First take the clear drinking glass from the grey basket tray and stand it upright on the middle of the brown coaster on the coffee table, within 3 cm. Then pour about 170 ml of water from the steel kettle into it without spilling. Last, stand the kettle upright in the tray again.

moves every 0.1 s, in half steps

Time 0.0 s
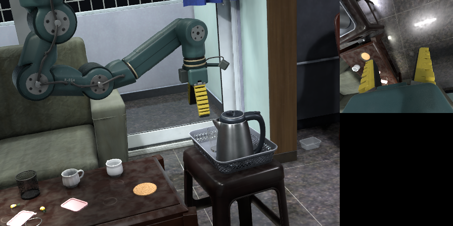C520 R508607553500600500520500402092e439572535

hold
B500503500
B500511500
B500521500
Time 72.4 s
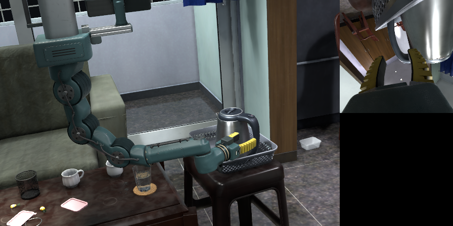C520 R551670629571501570430493571065e436661606

R448462449500500498527
R461470462
R475482476
R491490489
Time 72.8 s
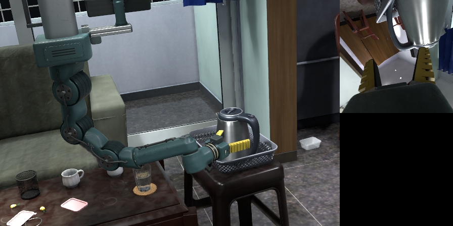C520 R542664620571500570430494571092e429663605

hold
hold
hold
hold
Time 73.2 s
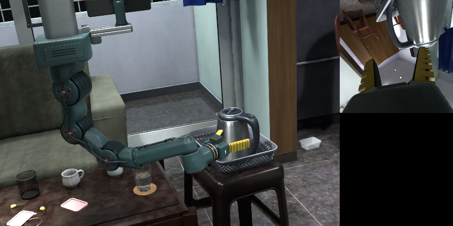C520 R542663620571500570430494571092e429662605

hold
hold
hold
hold
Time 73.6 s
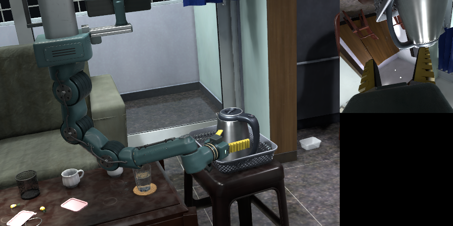C520 R542663620571500570430494571092e429662605

hold
hold
hold
R498500500
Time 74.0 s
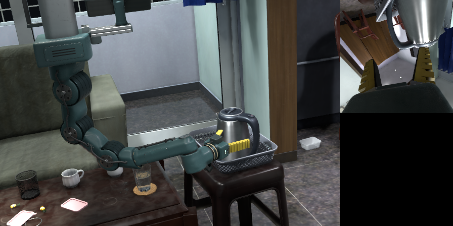C520 R542663620571500570430494571092e429662605

hold
R500500500
hold
hold
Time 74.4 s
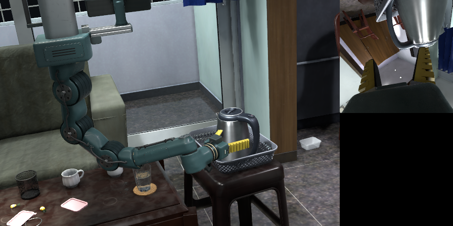C520 R542663620571500570430494571092e428663605

done
